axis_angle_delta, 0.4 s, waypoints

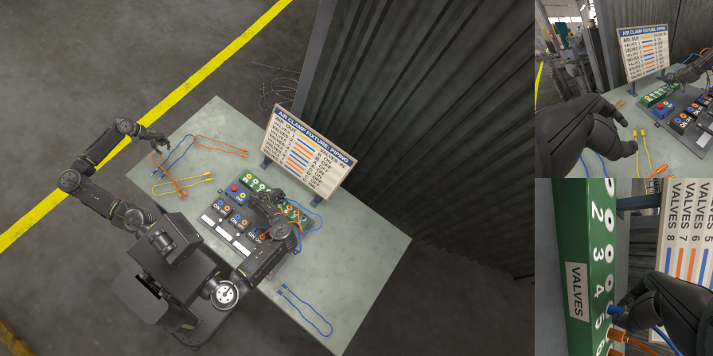R 616 -100 66, 25 -66 -71, 94 35 1, 5, tips 12 27 105, 13 51 106, 5 38 52, -9 36 47, -18 35 43. L 373 420 282, -15 -55 -82, -97 25 0, 14, tips 12 -21 104, 13 -58 105, 5 -36 62, -9 -34 55, -18 -33 50. Base. Camera -6 -303 1652, 38 19 -90, 62 -78 10

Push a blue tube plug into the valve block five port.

right position: -0.9 2.3 2.9; gripper: 1.0; thumb: 0.0 -0.5 -0.1; index: 0.0 0.5 -0.1; middle: 0.0 0.0 0.2; ring: 0.0 0.0 0.1; little: 0.0 0.0 0.0
left position: 0.0 0.0 0.0; thumb: 0.0 0.0 0.0; index: 0.0 0.0 0.0; middle: 0.0 0.1 -0.1; ring: 0.0 0.0 -0.1; little: 0.0 0.0 0.0
base: 0.0 0.0 0.0
